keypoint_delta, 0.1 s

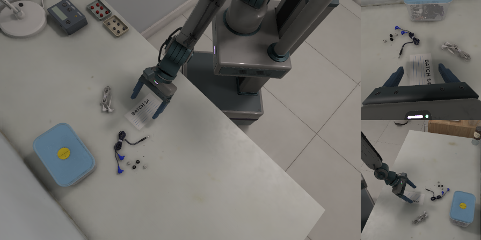R -48 753 311, -45 75 -49, -73 0 68, 92. Camera 799, 9 94 33, 100 -9 0

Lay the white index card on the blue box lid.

R499507498499500500501500501
